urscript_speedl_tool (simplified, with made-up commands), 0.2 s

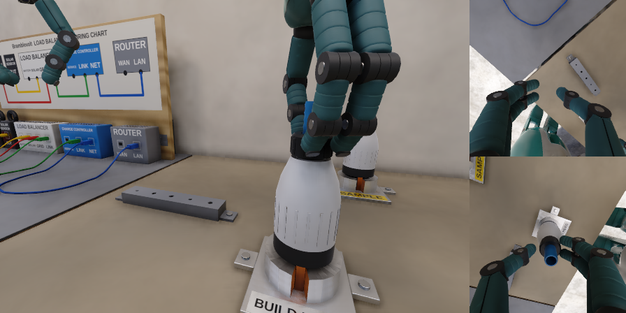R 67 22 178, 1 100 0, 6 0 -100, 36, tips 0 -27 145, 12 26 147, -12 26 146. L -264 -40 281, 1 100 -1, 89 -1 45, 26, tips 0 22 145, 12 -21 147, -12 -21 147. Base. Head 6 14. Camera 1020, 0 25 97, 100 0 0

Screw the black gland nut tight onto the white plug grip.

right: speedl(in_tool([-0.005, 0.004, 0.004, 0.00, 0.00, -2.06]), a=5)
right: rq_move(182)
right: set_thumb([0.000, 0.000, 0.000])
right: set_index([0.000, 0.000, 0.000])
right: set_middle([0.000, 0.000, 0.000])
left: speedl(in_tool([0.000, 0.000, 0.000, 0.00, 0.00, 0.00]), a=5)
left: rq_move(202)
left: set_thumb([0.000, 0.000, 0.000])
left: set_index([0.000, 0.000, 0.000])
left: set_middle([0.000, 0.000, 0.000])
set_base([0.000, 0.000, 0.00])
set_head([0.00, 0.00])
